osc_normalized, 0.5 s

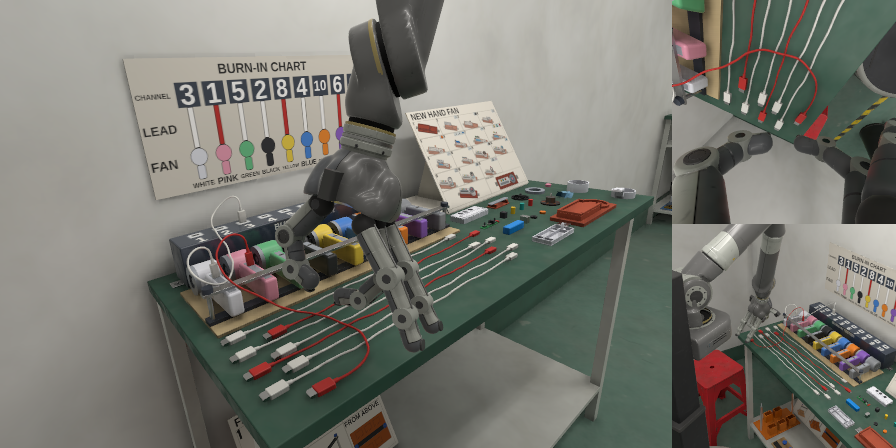R 541 63 107, 24 26 -94, -97 10 -22, 25, tips 0 -26 158, 30 126 156, 0 22 160, -30 123 158. Base. Camera 325 423 341, 45 -83 -33, -89 -45 -7

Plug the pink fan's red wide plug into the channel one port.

[-0.118, 0.078, -0.362, 0.149, 0.264, -0.280, 0.77, 0.000, 0.027, -0.008, 0.000, -0.008, 0.000, 0.000, -0.033, -0.011, 0.000, 0.007, -0.001, 0.000, 0.000, 0.000]
